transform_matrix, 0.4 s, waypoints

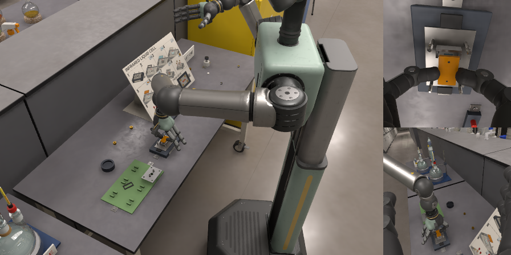R 401 -341 495, 66 74 -7, 74 -67 -5, 126, tips 0 -75 145, 23 74 147, 0 74 147, -23 74 147. L 490 -82 45, -1 0 -100, 92 -39 0, 17, tips 0 19 129, 23 -84 142, 0 -16 131, -23 -89 140. Base. Camera 284 1030 1146, 6 -74 -67, -100 -8 0
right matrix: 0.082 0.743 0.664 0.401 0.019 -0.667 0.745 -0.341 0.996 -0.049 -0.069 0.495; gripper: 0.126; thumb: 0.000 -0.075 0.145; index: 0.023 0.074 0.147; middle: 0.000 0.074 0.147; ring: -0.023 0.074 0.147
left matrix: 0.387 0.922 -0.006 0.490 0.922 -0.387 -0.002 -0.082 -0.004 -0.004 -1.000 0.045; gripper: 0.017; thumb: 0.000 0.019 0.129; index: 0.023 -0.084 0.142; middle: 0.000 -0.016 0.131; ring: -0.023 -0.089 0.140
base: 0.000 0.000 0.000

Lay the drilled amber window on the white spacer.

right matrix: 0.081 0.743 0.664 0.401 0.020 -0.667 0.745 -0.340 0.996 -0.047 -0.069 0.495
left matrix: 0.388 0.922 -0.006 0.490 0.922 -0.388 -0.005 -0.081 -0.007 -0.003 -1.000 0.042; gripper: 0.002; thumb: 0.000 0.015 0.128; middle: 0.000 -0.012 0.129; ring: -0.023 -0.092 0.138
